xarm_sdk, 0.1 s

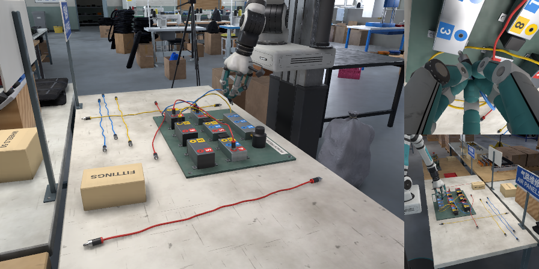R 346 224 129, 21 -17 -96, 80 -54 27, 6, tips 0 -12 147, 12 -4 148, 7 9 147, -6 9 147, -12 -4 147. Base. Camera 817 1245 437, -31 -87 -39, -94 34 0
arm.set_servo_cartesian([345.7, 224.2, 129.0, 164.5, 1.3, 55.9])
arm.set_gripper_position(34)
arm.move_thumb(0.0, -11.7, 147.0)
arm.move_index(11.6, -4.1, 147.6)
arm.move_middle(7.2, 8.6, 146.6)
arm.move_ring(-6.4, 8.6, 146.8)
arm.move_little(-11.9, -4.2, 147.4)
base.move(0.0, 0.0, 0.0)

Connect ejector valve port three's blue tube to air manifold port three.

arm.set_servo_cartesian([345.8, 225.6, 101.3, 162.2, 0.2, 54.9])
arm.set_gripper_position(0)
arm.move_thumb(0.0, -10.9, 146.8)
arm.move_index(10.2, -3.6, 147.2)
arm.move_middle(2.1, 6.6, 143.8)
arm.move_ring(-1.2, 5.0, 143.8)
arm.move_little(-10.6, -3.1, 146.3)
base.move(0.0, 0.2, 0.0)
